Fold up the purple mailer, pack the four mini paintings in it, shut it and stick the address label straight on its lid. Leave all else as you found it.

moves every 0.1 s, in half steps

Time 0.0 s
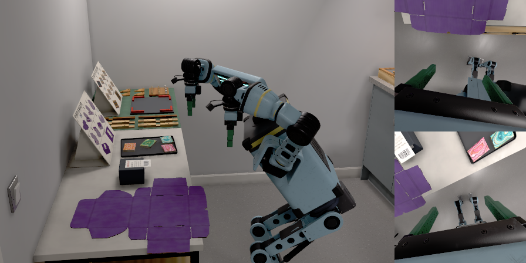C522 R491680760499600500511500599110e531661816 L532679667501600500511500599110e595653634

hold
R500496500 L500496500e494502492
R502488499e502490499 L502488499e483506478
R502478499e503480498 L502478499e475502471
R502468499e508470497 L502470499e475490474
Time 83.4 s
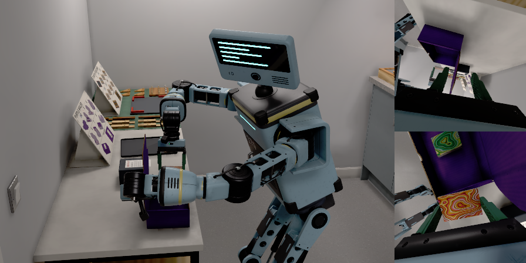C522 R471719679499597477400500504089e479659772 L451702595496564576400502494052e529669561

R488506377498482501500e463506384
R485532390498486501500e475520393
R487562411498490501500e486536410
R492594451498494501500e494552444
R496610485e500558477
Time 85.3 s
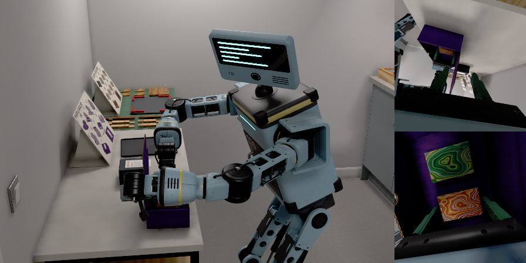C522 R468743656501597476400500493098e474673745 L451702595496564577400502494052e529669561

R500478500506500501500
R500426500520500500500
R501388512531504501500
R506390544531512501500e499416493
R509420584524520499500e504434540
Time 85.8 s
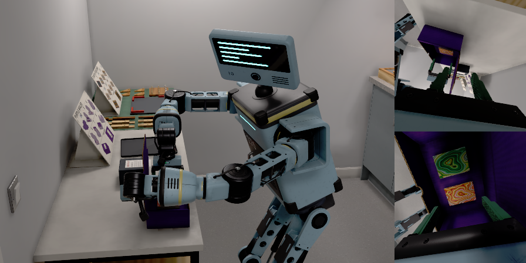C522 R469724661500600494400500497098e473659741 L451702594496564577400502494052e529669561

R512458617513526500500e509464589
R512488633504534499500e518486621
R510498637502544499500e529498629
R505498630502554499500e541498628
R498500618502562499500
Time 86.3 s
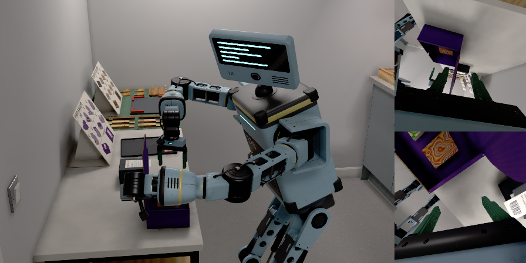C522 R471718695499600500406500533098e479654772 L451702595496564577400502494052e529669561

R492502607502568499500
R490502601502570499500
R488500598502570499500
R488500598500570500500
R489500597500570500500e564506572
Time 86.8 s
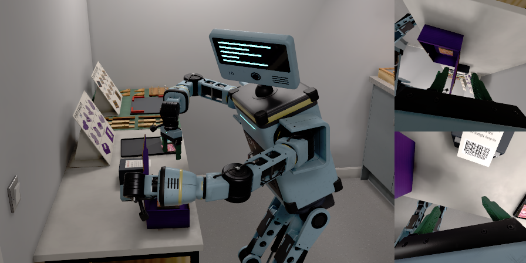C522 R468718723500600500447500585098e494657796 L451702595496564577400502494052e529669561

R488500595502568499500e561502559
R487500594502568499500
R488500595500570500500
R489504597500570500500
R487498597500568500500
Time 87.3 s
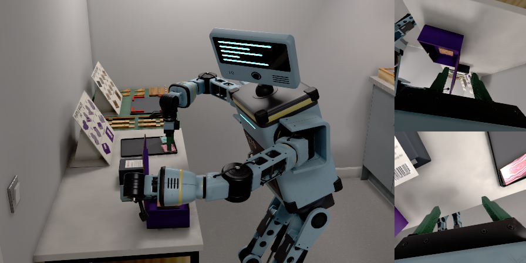C522 R465718750500600499512501599098e513659811 L451702595496564577400502494052e529668561

R488498595502568499500
R488500595502570499500
R488502595502568499500
R489500597501568502500
R488502595501568502500
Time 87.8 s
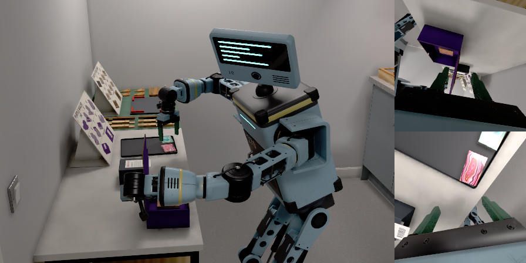C522 R462718776500600500571500571098e527662819 L451702595496564577400502494052e529668561

R488510595500570500500e533510513
R489534584500562500500e525512506
R493578556503540500500e508510501
R496590531503522500500e496506498
R499554511
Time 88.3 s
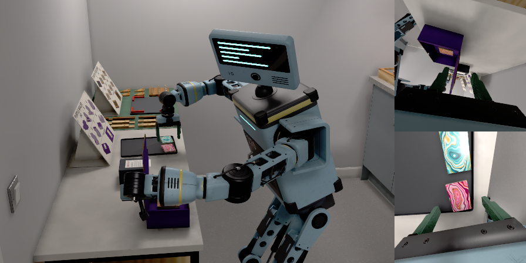C522 R459732795500600500595500530098e531664820 L451702595496564576400502494052e530669560

R501514502
R502500499
hold
R500500500500500500470
hold
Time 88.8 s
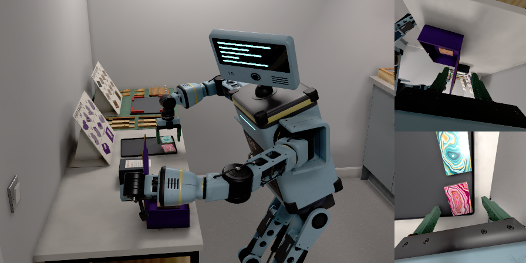C522 R460734795500600500595500530097e532664820 L451702595496564577400502494052e529669560

hold
hold
hold
hold
R499508498
R496528495
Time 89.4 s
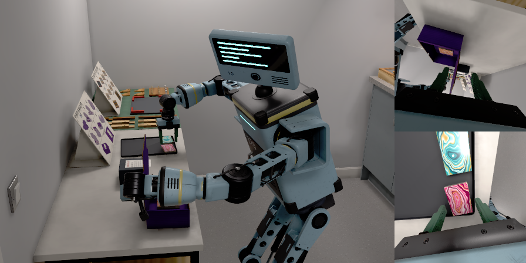C522 R459734795500600500595500530068e531664820 L451702595496564577400502494052e529669561

R498542494
R499540496
R499528498
R500512500
hold
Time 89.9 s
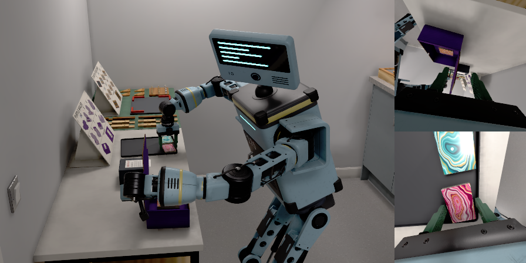C522 R459742794500600500595500530068e529665819 L451702595496564577400502494052e529669561

hold
R500502500
R498498501
R492498499
R484500495
R481500492
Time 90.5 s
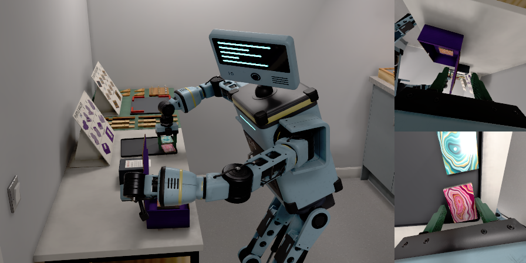C522 R457742794500600500595500530068e527665819 L451702595496564577400502494052e529669561

R482500494
R489506499
R497510500
hold
R500502500
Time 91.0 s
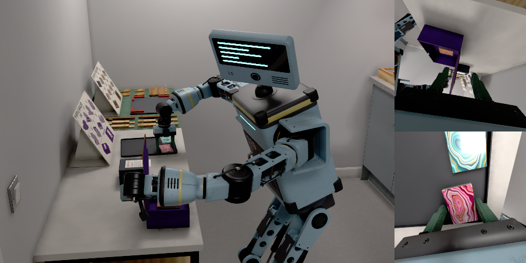C522 R455743793500600500595500530068e525665818 L451702595496564577400502494052e529669561

hold
hold
R500500500500498500482
hold
hold
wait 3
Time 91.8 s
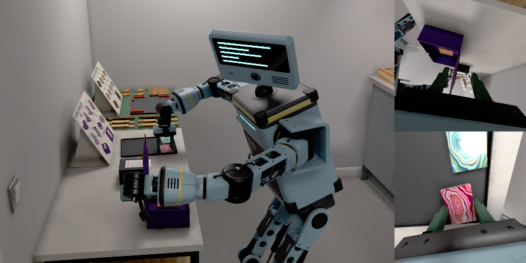C522 R455744793500600500595500531059e524665818 L451702595496564577400502494052e529669561

R499444498
R499392496
R505384471500492500500
R511404443499482498500
R514442411499470498500
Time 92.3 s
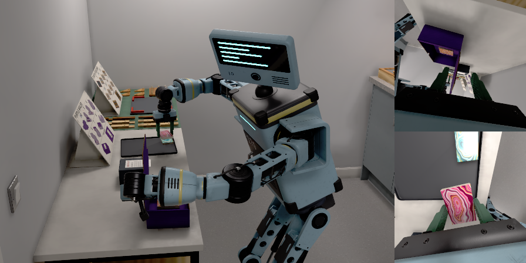C522 R456719785500600500592501540059e527663819 L451702595496564577400502494052e529669561

R519478384500460500500
R521496374500458500500
R520498373499458498500e439488471
R521500374499458498500
R520498373500458500500
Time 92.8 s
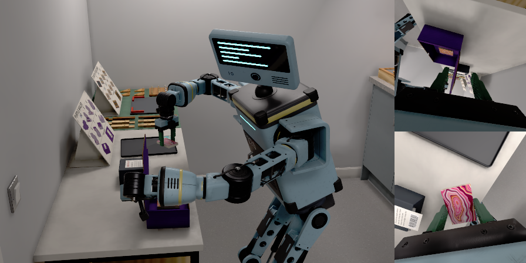C522 R462718750500600500569500573059e513660812 L451702595496564576400502494052e529669561

R523502373499458498500
R521500374497458500500
R521500374498458501500e422490426
R521500374500456500500e423488418
R521498374499456498500e426492405
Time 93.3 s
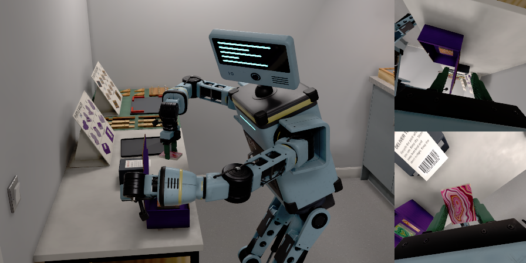C522 R468718715500600501533499594059e491658792 L451702595496564576400502494052e529669561

R520500376499460498500e434496399
R519500374498464501500e441496391
R514498375498468501500e450496384
R507502375500476500500e459500379
R500500373498484501500e471502381
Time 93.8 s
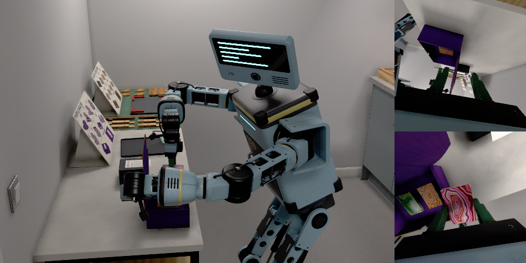C522 R472718684500600501506499600059e476657761 L451702595496564576400502494052e529669561

R497502373497490500500e481504378
R494502375498492501500e491504378
R493500374498492501500e501504375
R494504375498492501500e511508375
R495522382498492501500e520516383
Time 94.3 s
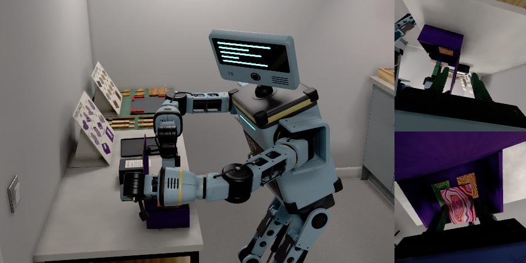C522 R471719645501600500496500600059e474659726 L451702595496564576400502494052e529669561

R496548397498494501500
R495582438498496501500
R494606476
R496584498
R498544504
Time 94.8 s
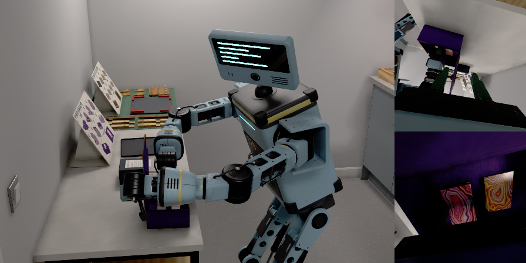C522 R471739633501600500493500600059e479671709 L451702595496564576400502494052e529669560

R498516504
R498506501
hold
hold
R498502501500500500510
R500502500500500500509
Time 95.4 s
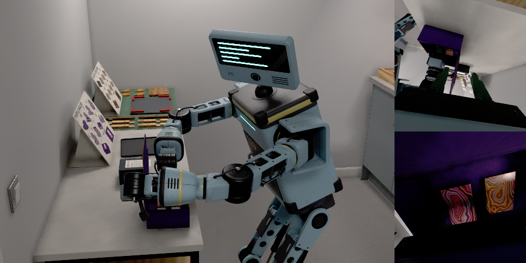C522 R471741634500600500493500600064e479672710 L451702595496564577400502494052e529669560

R500500500
hold
R500490500e500486500
R498442501e495460504
R499394508e489440516
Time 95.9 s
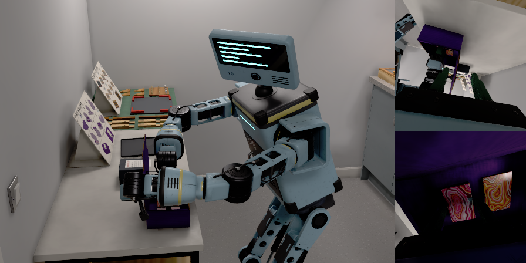C522 R471735634500600500493500600068e479668710 L451702595496564577400502494052e529669561

R503396546500504500500e479442552
R504424586502506499500e474454591
R503458614502508499500e476474615
R505486630500510500500e483488628
R508500633500510497500e493496635
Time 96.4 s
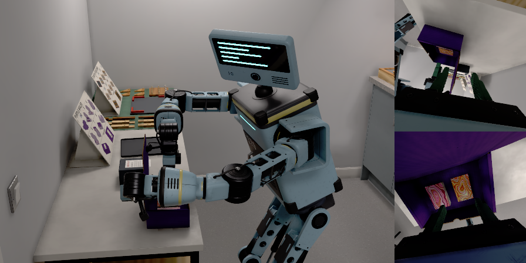C522 R471718654499600500498500600068e473658735 L451702595496564577400502494052e529669561

R506500635500510497500e505496633
R506502635502510499500e516498632
R503502634502512499500e528500630
R496502635502520499500e541502631
R492502636502526499500e553504626
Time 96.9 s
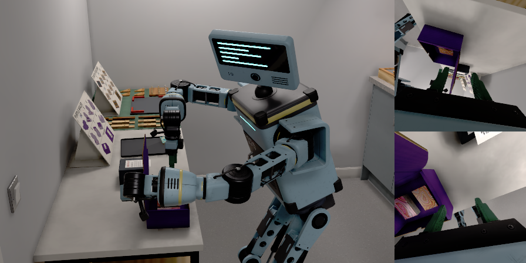C522 R472718694500600499511501599068e479658772 L451702595496564577400502494052e529669560

R488500634502532499500e563504620
R486502635502536499500e574506615
R483502635502536499500e581508604
R482500633502536499500e584508589
R484502632502536499500
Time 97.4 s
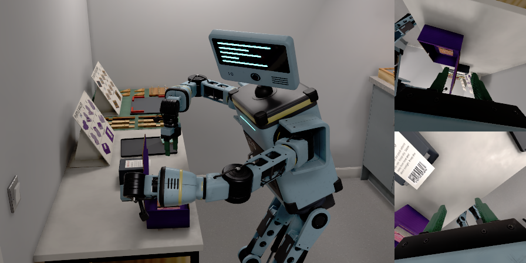C522 R468718731500600499543500590068e500659802 L451702595496564577400502494052e529669561

R484500632503536500500
R484502632503536500500
R482500630501534502500
R484500632500536500500
R484500632502536499500
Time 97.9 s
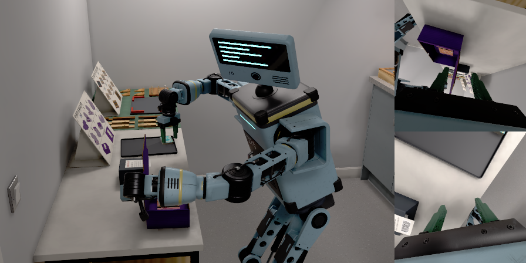C522 R463718768500600499571500570068e523662817 L451702595496564577400502494052e529669561

R484500632502536499500
R482500633501536502500
R482500630501534502500e533506510
R482502630503534500500e519508505
R482508630502536499500e507504502
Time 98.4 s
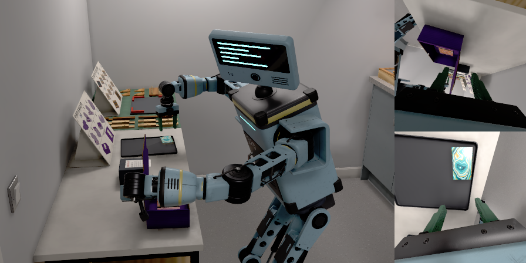C522 R458718805500600500590500543068e534663821 L451702595496564576400502494052e529669560

R483520622500534500500e497500500
R488564583501522502500e489502496
R493598543503510500500e485506494
R497570515503504500500
hold
